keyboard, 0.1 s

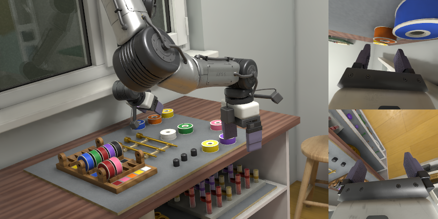R 150 481 1166, 0 100 0, 44 -1 -90, 94. L -99 563 1738, 43 64 63, -82 0 57, 60. Camera 628, -3 31 95, 100 10 0

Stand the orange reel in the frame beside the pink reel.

L> f9
